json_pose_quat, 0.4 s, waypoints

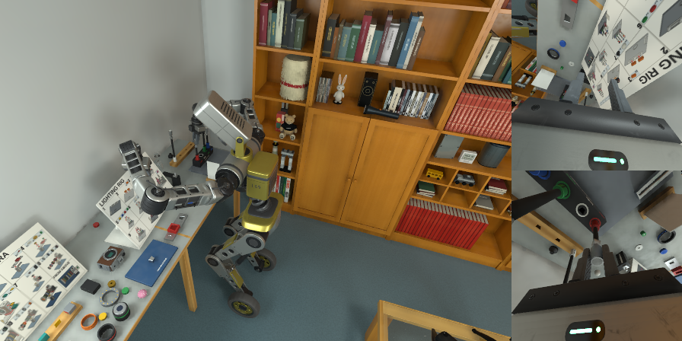R 451 -279 194, 9 15 -98, -87 50 0, 21. L 441 225 315, 11 -33 -94, 95 32 0, 45. Base. Camera -389 1094 1227, 24 -75 -62, -94 -33 3
{"right": {"position": [0.451, -0.279, 0.194], "rotation": [0.078, -0.498, 0.863, 0.043], "gripper": 0.021}, "left": {"position": [0.441, 0.225, 0.315], "rotation": [0.145, 0.574, 0.799, -0.102], "gripper": 0.045}, "base": [0.000, 0.000, 0.000]}

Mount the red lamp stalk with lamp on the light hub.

{"right": {"position": [0.451, -0.279, 0.179], "rotation": [0.076, -0.499, 0.862, 0.043], "gripper": 0.001}, "left": {"position": [0.442, 0.224, 0.314], "rotation": [0.144, 0.574, 0.799, -0.103]}}
